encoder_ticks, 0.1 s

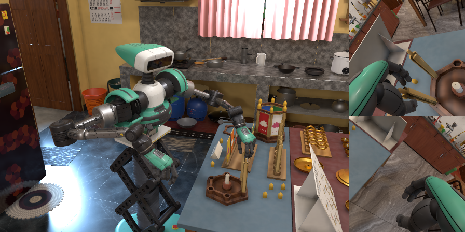R joints 101 104 -88 122 92 -63 3, 397 -401 331, 0 0 -100, 96 26 0, 34, tips 15 22 124, 24 71 125, 6 71 125, -10 40 66, -21 39 60. L joints 52 51 -54 110 53 -64 20, 513 139 207, 3 1 -100, -86 51 -2, 37, tips 15 -21 124, 24 -73 126, 6 -73 125, -10 -41 66, -22 -39 60. Torso joints 314. Base. Camera 982 -1200 1031, -51 76 -40, 84 55 -2
3198,3236,1051,3433,3094,1335,2077,34,15,22,124,24,71,125,6,71,125,-10,40,66,-21,39,60,2642,2623,1434,3300,2653,1317,2279,37,15,-21,124,24,-73,126,6,-73,125,-10,-41,66,-22,-39,60,314,0,0,2048

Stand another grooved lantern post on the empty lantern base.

3198,3236,1051,3433,3094,1335,2077,35,15,22,124,24,71,125,6,72,125,-10,40,66,-21,39,59,2675,2625,1454,3312,2687,1274,2276,38,15,-21,124,24,-74,125,6,-73,126,-10,-41,66,-21,-39,59,314,0,0,2048
